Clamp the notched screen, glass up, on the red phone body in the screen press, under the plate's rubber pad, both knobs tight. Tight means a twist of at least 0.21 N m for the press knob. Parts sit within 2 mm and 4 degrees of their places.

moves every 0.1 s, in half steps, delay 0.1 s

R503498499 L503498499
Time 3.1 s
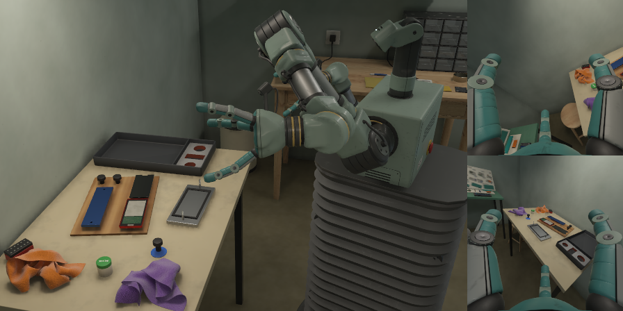C530 R542657633422507438442530576142t500418647i571541647m429541647e626712670 L483607460400507505505513599142t500582647i571459647m429459647e522574517

Re514488513
Re539470533
Re561450549
Re570436556
Re570428556
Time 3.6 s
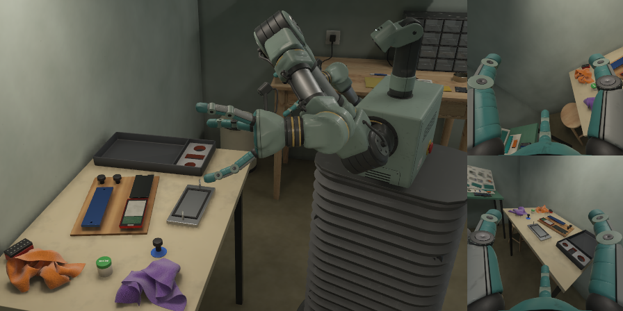C530 R542657633422507438442530576142t500418647i571541647m429541647e631708674 L483607460400507505505513599142t500582647i571459647m429459647e522574517

Re565424552
Re557416549
Re552414546
Re545412541
Re537416534
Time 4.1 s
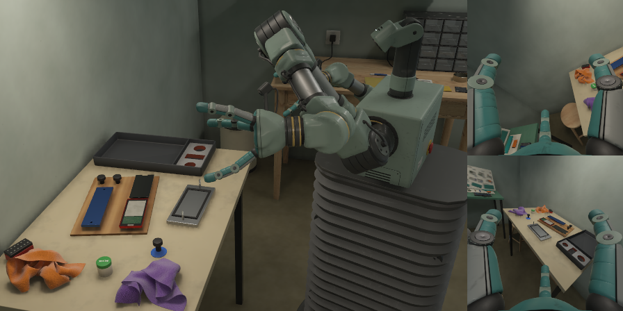C530 R542657633422507438442530576142t500418647i571541647m429541647e645691686 L483607460400507504505513599142t500582647i571459647m429459647e522574517

Re530416529
Re524426523
Re519432519
Re513434517
Re510440514
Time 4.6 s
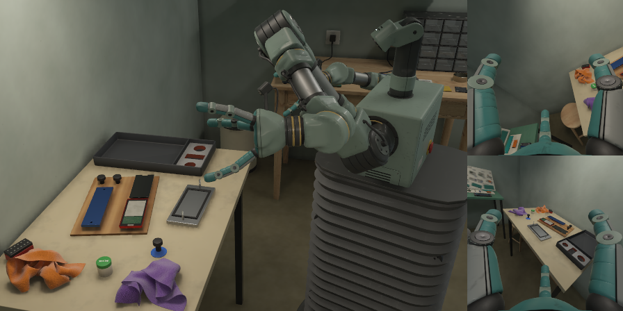C530 R543657633422507438442530576142t500418647i571541647m429541647e652674692 L483606460400507505505513599142t500582647i571459647m429459647e522573517

Re505452510
hold
hold
hold
hold
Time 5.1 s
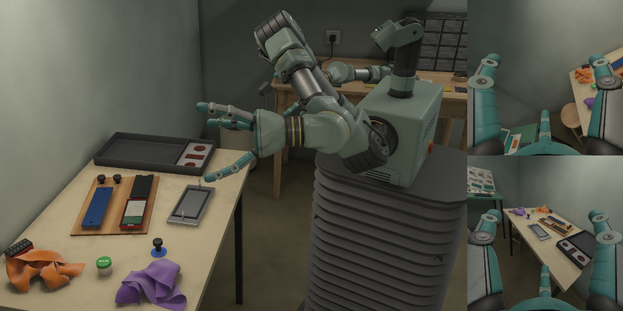C530 R543657634422507438442530576142t500418647i571541647m429541647e654665694 L483607460400507505505513599142t500582647i571459647m429459647e522574517

B500500501
B503501507
B507503517
B512505529
B516506540
B520508550
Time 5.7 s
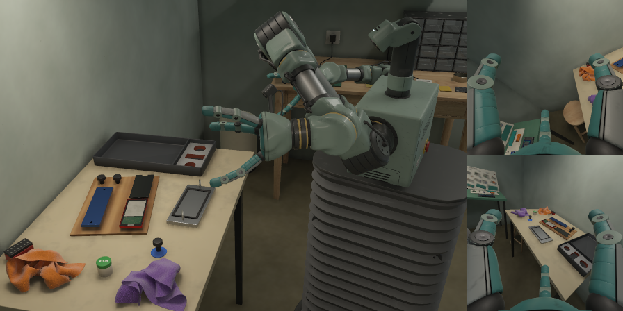C530 R532657629427507432436530571142t500418647i571541647m429541647e638665697 L487606451400507497498513599142t500582647i571459647m429459647e520574511

B524510558
B527512566
B529513572
B530514577
B532514581
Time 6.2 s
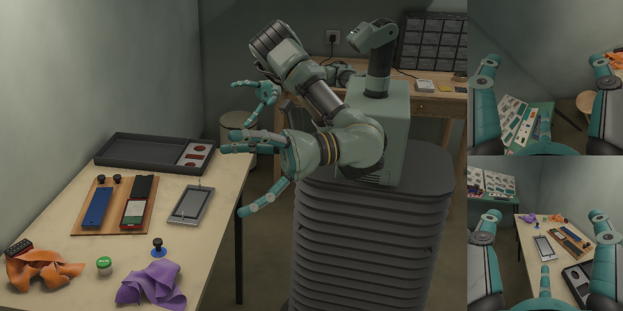C530 R505657611443507418423530556142t500418647i571541647m429541647e600665700 L498606428403507476477513596142t500582647i571459647m429459647e519574495

B533514583
B533515582
B532515581
B531514578
B529513573
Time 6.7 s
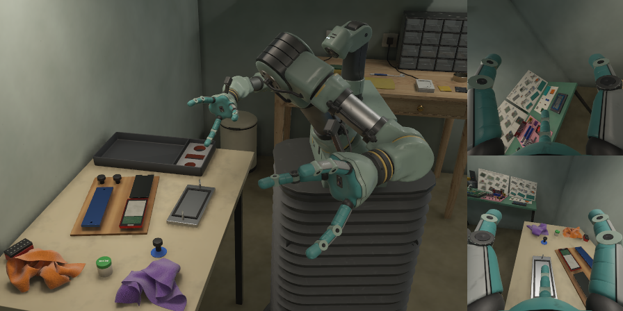C530 R475657577470507405410530531142t500418647i571541647m429541647e540665691 L522607400415507449450513585142t500582647i571459647m429459647e522573471

B526512567
B523510559
B520508551
B517506541
B513505531
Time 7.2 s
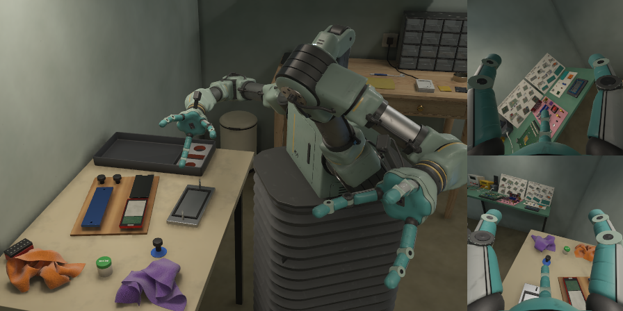C530 R460657547491507401405530510142t500418647i571541647m429541647e496665671 L545607384428507431432513572142t500582647i571459647m429459647e530573453

B508503519
hold
hold
hold
hold
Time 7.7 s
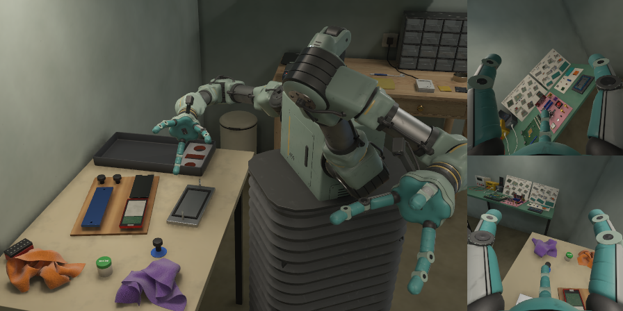C530 R458657541496507400405530506142t500418647i571541647m429541647e485665664 L550607382431507428429513569142t500582647i571459647m429459647e533573449

hold
hold
hold
hold
R504496501
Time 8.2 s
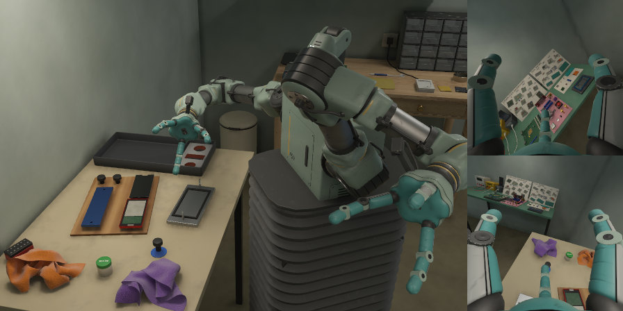C530 R457657541496507400405530506142t500418647i571541647m429541647e485665664 L549607382431507428429513569142t500582647i571459647m429459647e532574449

hold
hold
hold
R493504502505500493500t500508500i493496500m507496500
R483512505510502482500t500512500i490494500m510494500
R466526512519504469500t500511500i490494500m510494500
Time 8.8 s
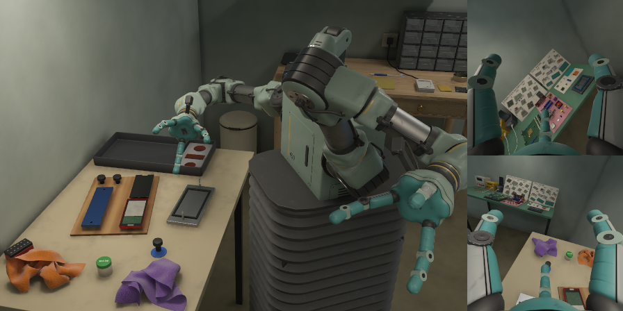C530 R457657541496508400405532507138t500423647i567538647m433538647e485665664 L550607382431507428429513569142t500582647i571459647m429459647e532574449

R452538515528508455500t500508499i491495499m509495499
R436554520537512443500t500506500i491495500m509495500
R424564522544518433500t500505500i490495500m510495500
R417574524548524428500t500506500i491495500m509495500
R415578526551530427500t500507500i496498500m504498500
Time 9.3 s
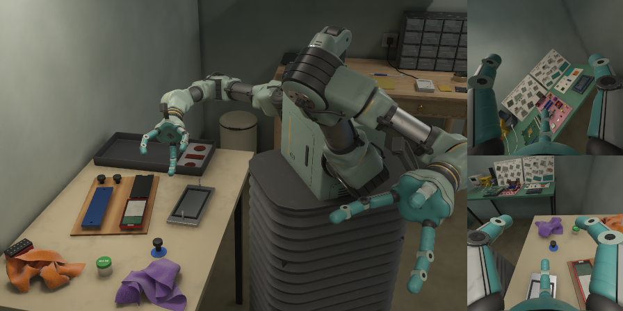C530 R443670545497537407428564528104t500437647i550529647m450529647e479660661 L550607382431507428429513569142t500582647i571459647m429459647e532574449

R415584526551536431500t500508500i496498500m504498500
R415588526553542434500t500501500i499499500m501499500
R416598524551546437500t500503500i489493499m511493499
R418604522549548443500t500501500i499499500m501499500
R432604519543542456500t500502500i498499500m502499500
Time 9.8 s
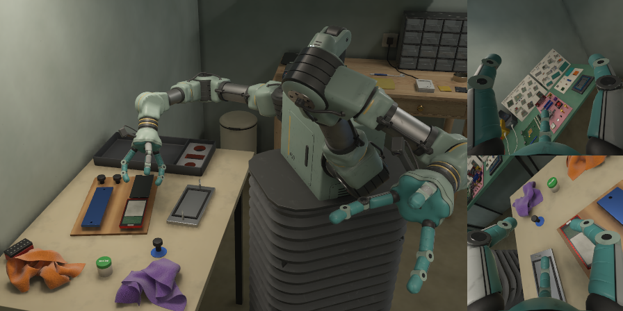C530 R426689551498566425473572564089t500443647i543525646m457525646e470657652 L550607382431507428429513569142t500582647i571459647m429459647e532573449

R448594516535534468500t500503500i504502500m496502500
R469578510521524482500
R483562505511514491500
R495542502m499501500
R499524502
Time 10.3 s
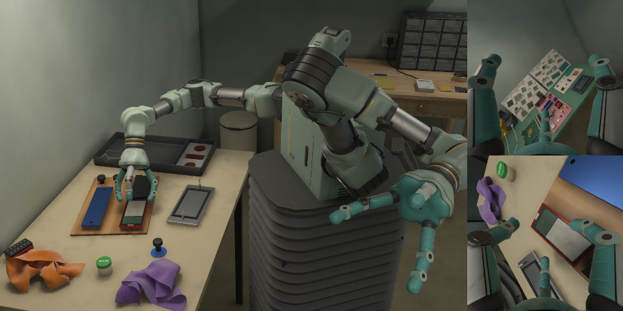C530 R417708554499580440501560580090t500446647i546526646m454526646e463659643 L550607382431507428429513569142t500582647i571459647m429459647e532573449

R502510501
hold
R503498499500500500500
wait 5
R502496501
R504494501
hold
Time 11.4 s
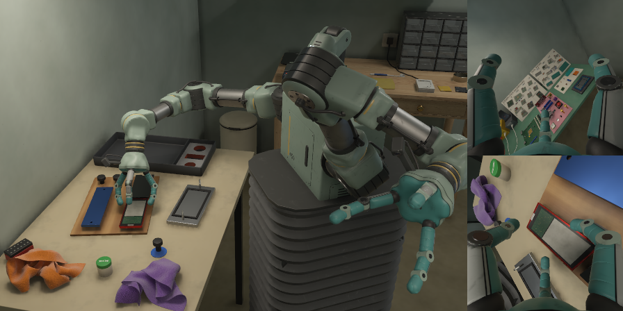C530 R416710554499580440501560580091t500446647i546526646m454527647e463660642 L550607382431507428429513569142t500582647i571459647m429459647e532573449

hold
hold
R502496494500498500500
R500496487
R500498481500496500500
R502502477498494499500e486500478
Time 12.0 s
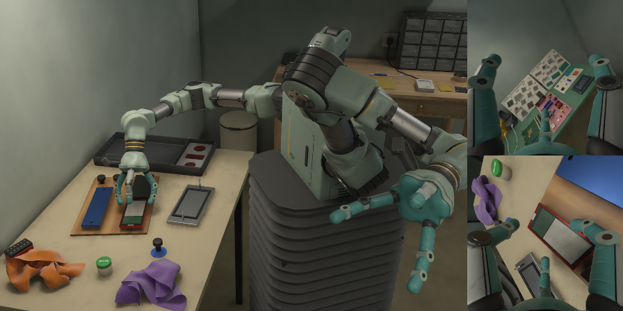C530 R417710553499580440501560580091t500446647i546526646m454527647e463660642 L550607382431507428429513569142t500582647i571459647m429459647e532573449

R500506481
R501510485
R501516492
R503522497
R502522501
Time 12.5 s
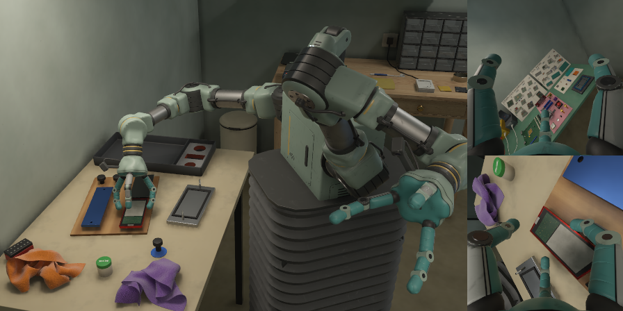C530 R416712549501580439499561580091t500446647i546526646m454527647e461661639 L550607382431507428429513569142t500582647i571459647m429459647e532573449

R502520501
R502512501
R502506501t500504500i496498500m504498500
R502502501502500501500t500512500i489494500m510494500
Rt500512500m510494500
